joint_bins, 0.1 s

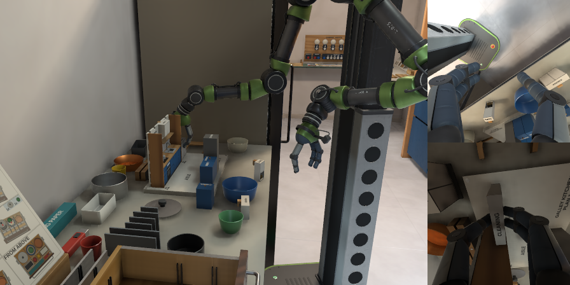R joints 2 10 77 -8 -48 -162, 589 -245 86, 0 5 -100, -96 27 2, 12, tips 0 -15 144, 12 13 146, -12 14 146. L joints -50 -54 132 -41 -74 -91, 172 221 150, 0 0 -100, 87 49 0, 65, tips 0 42 145, 12 -40 146, -12 -41 147. Torso joints 838. Base. Camera 597 1382 640, -9 -94 -32, -100 10 0

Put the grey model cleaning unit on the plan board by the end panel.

128 128 128 128 128 128 0 128 128 128 128 128 128 128 128 128 128 128 128 128 128 128 131 128 128 128 128 128 128 128 128 128 128 128 128 128
